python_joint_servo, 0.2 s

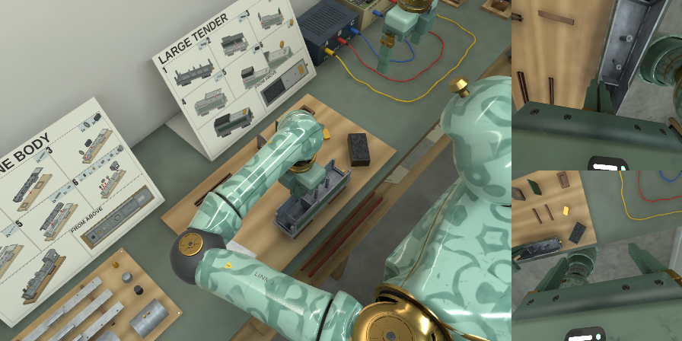R joints 142 57 -110 112 -104 121 -169, 415 -280 280, 0 0 -100, 0 -100 0, 110. L joints 91 20 -85 109 122 -115 37, 417 36 83, 0 0 -100, -100 -1 0, 2. Torso joints 294. Base. Camera 88 438 948, 42 -36 -83, -71 -71 -4
right.servo_j([2.483, 1.001, -1.915, 1.959, -1.818, 2.110, -2.944])
right.gripper.move(0.110)
left.servo_j([1.591, 0.355, -1.488, 1.899, 2.125, -2.012, 0.644])
left.gripper.move(0.002)
torso.move(0.294)
base.move(0.000, 0.000, 0.000)

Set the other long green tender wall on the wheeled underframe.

left.servo_j([1.590, 0.354, -1.488, 1.896, 2.125, -2.012, 0.642])
left.gripper.move(0.016)
